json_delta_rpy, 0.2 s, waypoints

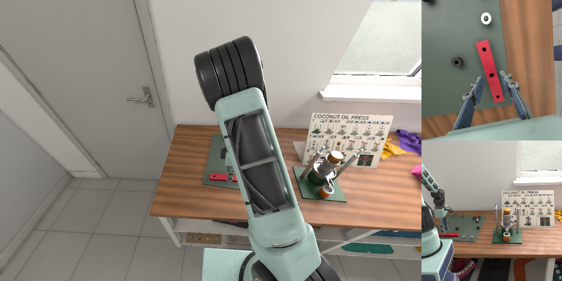R 450 71 60, 0 0 -100, -100 2 0, 46. Base. Camera 1 140 738, 70 4 -71, 6 -100 0

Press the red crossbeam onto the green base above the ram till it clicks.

{"arm": {"position": {"x": 0.0, "y": 0.0, "z": -19.0}}, "base": {"forward": -0.1, "left": -0.1, "turn_left": 0.0}}
